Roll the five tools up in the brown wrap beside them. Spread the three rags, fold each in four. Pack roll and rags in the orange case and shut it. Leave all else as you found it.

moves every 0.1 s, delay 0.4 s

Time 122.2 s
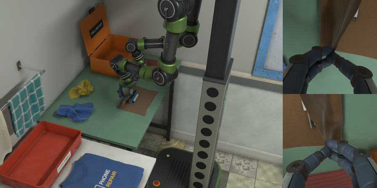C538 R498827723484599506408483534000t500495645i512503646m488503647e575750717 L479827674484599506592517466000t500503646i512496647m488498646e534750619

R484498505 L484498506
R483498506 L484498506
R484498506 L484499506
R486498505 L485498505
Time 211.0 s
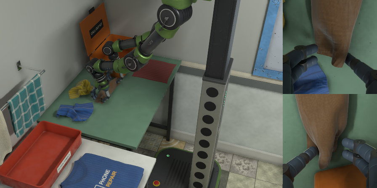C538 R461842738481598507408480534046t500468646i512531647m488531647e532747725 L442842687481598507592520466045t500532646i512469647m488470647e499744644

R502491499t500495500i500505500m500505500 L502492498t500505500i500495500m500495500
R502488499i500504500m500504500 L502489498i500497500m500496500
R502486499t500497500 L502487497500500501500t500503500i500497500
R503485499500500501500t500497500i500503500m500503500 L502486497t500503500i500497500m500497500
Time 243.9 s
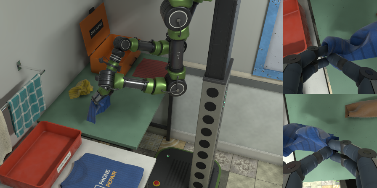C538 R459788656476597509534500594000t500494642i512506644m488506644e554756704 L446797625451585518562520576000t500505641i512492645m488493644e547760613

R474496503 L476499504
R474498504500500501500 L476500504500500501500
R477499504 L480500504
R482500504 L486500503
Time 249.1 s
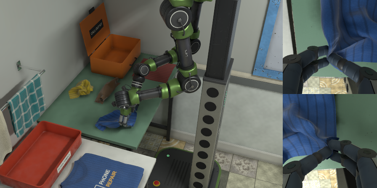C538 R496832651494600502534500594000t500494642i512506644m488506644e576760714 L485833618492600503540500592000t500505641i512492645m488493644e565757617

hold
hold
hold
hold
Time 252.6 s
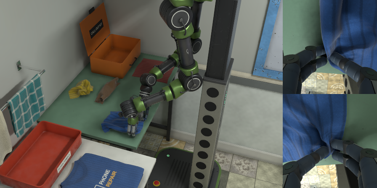C538 R509845646500600500534500594008t500487644i512513646m488513646e578760714 L495845614500600500535500594008t500511644i512486647m488486646e566757619

R502503504t500487501i500509501m500510501 L500503497t500516502i500496500m500495500
R502504504t500488501i500508501m500509501 L500503497t500515502
R502504504t500487500i500509500m500510500 L500504497t500516501i500494500m500494500
R502504505i500508500 L500504497
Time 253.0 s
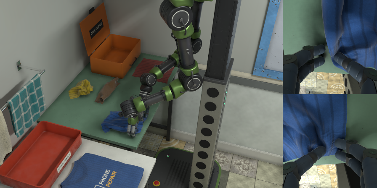C538 R509845646500600500534500594017t500483645i512518647m488517647e578760714 L495845614500600500535500594015t500516645i512484647m488484647e566757619

R502503505t500488500i500511500m500511500 L500503497t500513501i500494500m500494500
R502503505t500490501 L500503497
R502503505t500489501i500512501m500503500 L500503497t500512501i500494500m500494500
R502503505t500494501i500505501m500499500 L499503497t500509501i500496500
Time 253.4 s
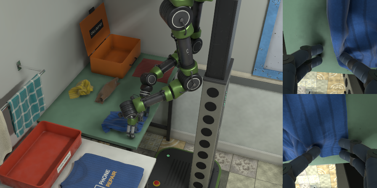C538 R509845647500600500534500594035t500473645i512524646m488525646e579760715 L495845613500600500535500594033t500528645i512478647m488478647e565757620

R502503504t500495500i500503500 L499503497t500510500i500494500m500494500
R502503504t500499500i500499500m500499500 L499503496t500507500m500496500
R502503504i500501500m500503500 L500503496t500508500i500494500m500494500
R502503505 L500503497m500496500
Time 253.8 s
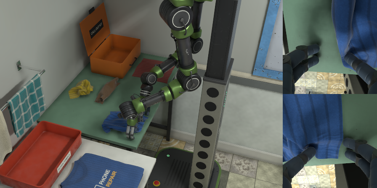C538 R510845649500600500534500594052t500465645i512534647m488533646e580760716 L494845612500600500535500594047t500536646i512472647m488472647e564757620

R502503505i500502500m500504500 L500503498t500503500
Rt500502500i500503500m500504500 Lt500501500i500498500m500498500
Lt500498501i500498500m500498500
Rt500503501 Lt500497501
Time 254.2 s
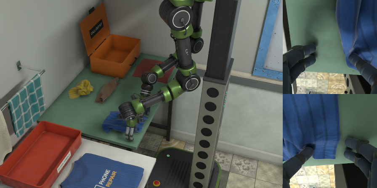C538 R510845650499600500534500594054t500462645i512534646m488533646e581760717 L494845610500600501535500594059t500543645i512467647m488467647e563758620

Rm500502501 Lt500495501i500498500m500498500
Rt500503501m500501501 Lt500494501i500499500m500499500
Rm500499500 Lt500493500i500501500m500501500
R502503501t500503500i500499500 Lt500492500i500501500m500501500
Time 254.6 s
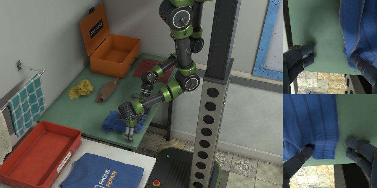C538 R510845651499600500534501594057t500462645i512536646m488537646e581760717 L493845610500600501535499594062t500544645i512464647m488464647e563758620

Lt500492500
Rt500504500m500499500 Lt500492500
R501503501 Lt500493500
Lt500494500
Lt500495500
hold
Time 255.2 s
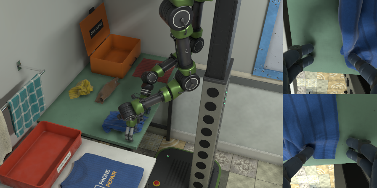C538 R510845651499600499534501594056t500463646i512536646m488536647e581760717 L494845610500600501535499594057t500539645i512464647m488465647e563758620

hold
R501503502502500499500t500502500 L500503499498500501500
R501502503504500499500 L500502498496500501500
R502502503505500498500 L500502498495500502500
R502502504506500498500 L500502497494500502500t500498501
R502502505505500498500 L499502496495500502500
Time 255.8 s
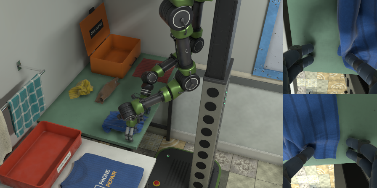C538 R510845651499600499534501594055t500464646i512536646m488536647e581760717 L494845610500600501535499594054t500535645i512464647m488465647e563758620

R502503506504500498500t500501500 L499503495495500501500
R502503507 L499504494496500501500
R502504508503500499500 L499504493
R503504509 L498504492
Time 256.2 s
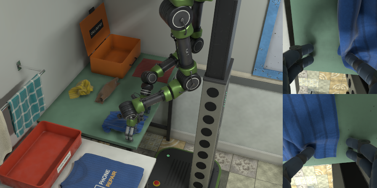C538 R511844652501600504534496594054t500464646i512535646m488536647e580760717 L493844610498600497535504594054t500536645i512464647m488465647e564757620

R503504509 L498504491t500498500i500501500m500501500
R503504509 L498504491497500501500
R503504509502500499500 L498504492
R503504509 L498504492t500497500
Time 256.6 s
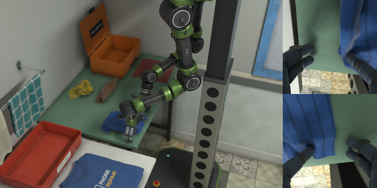C538 R511844654502600506534494594055t500464645i512535646m488536647e581760717 L493844608498600495535506594055t500536646i512464647m488465647e564757620

R503504508 L498504493t500497500i500501500m500501500
R502504507 L498504493t500494499i500504499m500504499
R502504506503500499500 Lt500498500i500501500m500501500
L499504496
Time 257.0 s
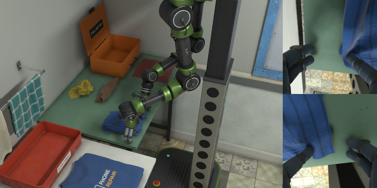C538 R512844656502600506534494594055t500463645i512535646m488536647e582760718 L492844605497600494535507594054t500537646i512465647m488465647e563757621

hold
Rt500504500
Lt500497501
Lt500496501
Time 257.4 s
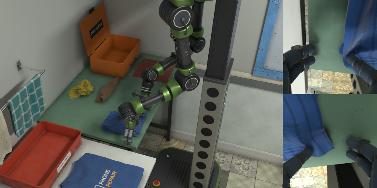C538 R512844658502600507534493594056t500462645i512535646m488536647e583760719 L492844604497600494535507594053t500537645i512467646m488467646e562758621

Rt500505500 L500502499
L500497499498501501500t500495501
L498490499498502502500t500495500
Rt500505500 L496482500498503502500t500495500
L494477502499505502500t500498499
L489479504499507502500t500501500
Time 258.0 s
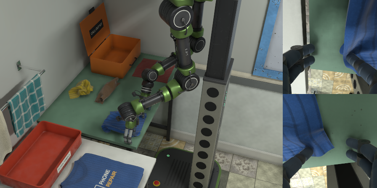C538 R512844658502600507534493594056t500462645i512535646m488536647e583760719 L492844604497600494535507594054t500537646i512466647m488466647e562758621

L482483505499509502500t500503500m500499500
Rt500501501 L476489506498510502500
L472494507498511502500
Rt500500501 L470497507498512501500
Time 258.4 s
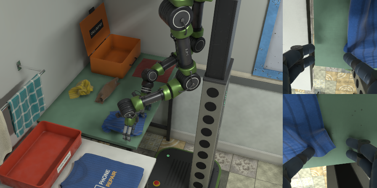C538 R512844658502600507534493594053t500465645i512535646m488536647e583760719 L489837604494600492540509591049t500533646i512466647m488466647e564757621

L469497507498513501500t500501500i500499500
Rt500499500 L468497508498513501500
Rt500498500 L469497508497513501500
L469497508497513502500
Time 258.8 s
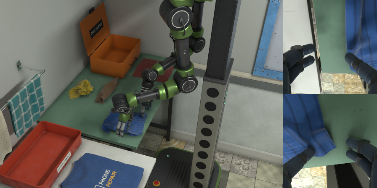C538 R512844658502600507534493594053t500466645i512535646m488536647e583760719 L481834606491599491550512586052t500535646i512466647m488466647e560758618

Rt500498501 L469497507497512502500t500501500i500499500m500499500
Rt500498501 L469498508498512501500
Rt500497501 L469498508498513501500
L468498508498513501500
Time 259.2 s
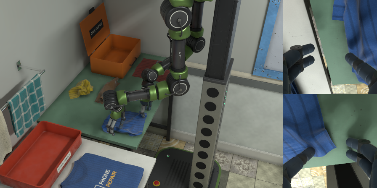C538 R512844658502600507534492594053t500465645i512535646m488536647e583760719 L470833608489599489563515576053t500536646i512466647m488466647e550760614

L471497507498512501500
Rt500496501 L476497506498510501500
L483498504499507501500
L491499502499504501500
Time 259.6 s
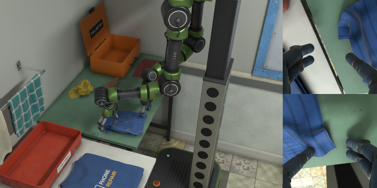C538 R512844658502600507534492594053t500465645i512535646m488536647e583760719 L457833612485598488575519564054t500536646i512465647m488465646e537760612

Rt500495501
hold
hold
hold
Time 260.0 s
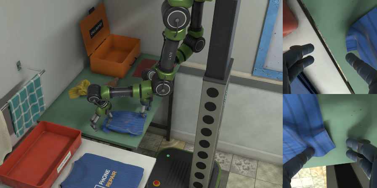C538 R512844658502600507534492594054t500465645i512535646m488536647e584760719 L450832613483598488580520556054t500536646i512465647m488465646e531760612

hold
Rt500495502 L500500499
Rt500494502
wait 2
L500502500
Rt500493501 L500506500
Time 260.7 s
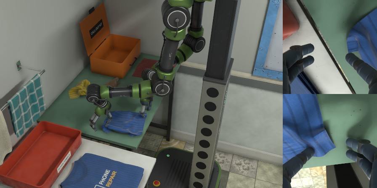C538 R512844658502600507534492594054t500465646i512535646m488536647e584760719 L450832613483598488581521555054t500536646i512465647m488465646e530760612

L499510501
Rt500493500 L499512501
L499514501
L499514501
L499513501
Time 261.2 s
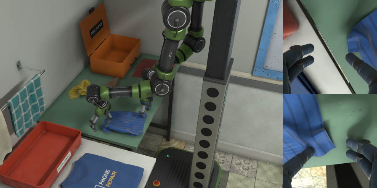C538 R512844659502600507534493594054t500464646i512535646m488536647e584760719 L450833613483598488581521555054t500536646i512465647m488465646e530760612

L499510501
L500508500
L501507500
L501507500
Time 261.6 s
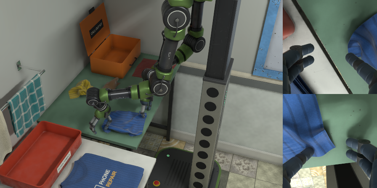C538 R512844659502600507534493594055t500463645i512535646m488536647e584760719 L449838614483598488581521555054t500536646i512465647m488465646e528759612

L501506500
Rt500494501 L500505500
L500504499
L499503499
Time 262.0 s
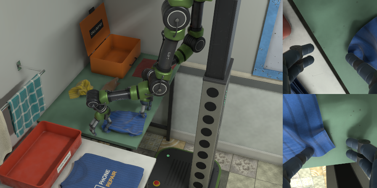C538 R512844659502600507534492594055t500463645i512535646m488536647e584760719 L449842614483598488581521555054t500536646i512465647m488465646e527759612

L497503498500499500500t500501500
L494503497
L492503496500498501500
L491502496
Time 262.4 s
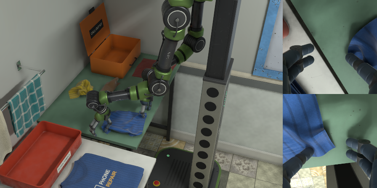C538 R512844659502600507534493594055t500463645i512535646m488536647e584760719 L449843614483598488581521555054t500536645i512465647m488465646e526759612

L490502496499498501500
L490502497
L490502498499498501500
L490502499t500500501
